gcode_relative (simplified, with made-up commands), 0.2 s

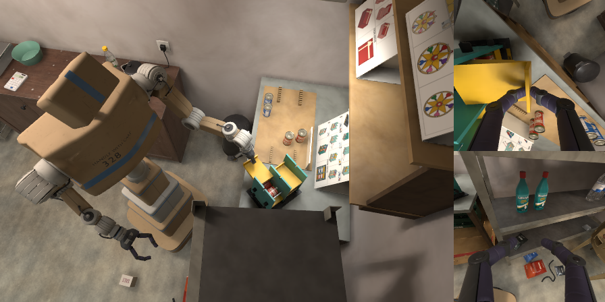R 334 -251 993, 85 11 -52, 17 -98 6, 40, tips 0 -29 146, 0 28 147. L 459 384 1011, 16 14 -98, -93 36 -10, 0, tips 0 7 145, 0 -9 146. Base. Camera 704 -152 2306, -26 35 -90, 82 57 -1

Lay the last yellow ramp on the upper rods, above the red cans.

T1 G91 G1 X0.0 Y0.0 Z0.0 A0.0 B0.0 C0.0 S39.8
T2 G91 G1 X25.5 Y-13.2 Z-0.7 A0.1 B0.1 C1.7 S0.0
